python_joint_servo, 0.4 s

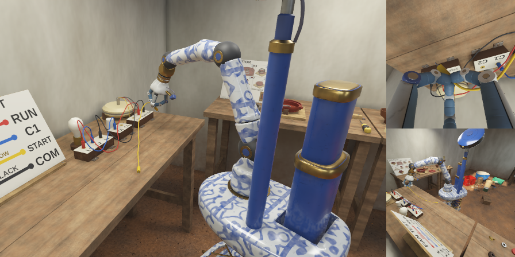R joints -1 21 -4 86 10 51 -71, 631 9 132, 39 9 -92, 38 89 25, 1, tips 0 -8 130, 8 2 134, -9 2 134. Torso joints 358. Base. Camera -370 763 542, 64 -66 -39, -71 -70 3
arm.servo_j([-0.018, 0.362, -0.065, 1.501, 0.169, 0.888, -1.244])
arm.gripper.move(0.001)
arm.move_thumb(0.000, -0.008, 0.130)
arm.move_index(0.008, 0.002, 0.134)
arm.move_middle(-0.009, 0.002, 0.134)
torso.move(0.358)
base.move(0.000, 0.000, 0.000)

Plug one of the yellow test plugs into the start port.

arm.servo_j([0.069, 0.455, -0.014, 1.436, 0.450, 0.738, -1.128])
arm.gripper.move(0.000)
arm.move_thumb(0.000, -0.001, 0.126)
arm.move_index(-0.008, -0.005, 0.120)
arm.move_middle(0.007, -0.004, 0.121)
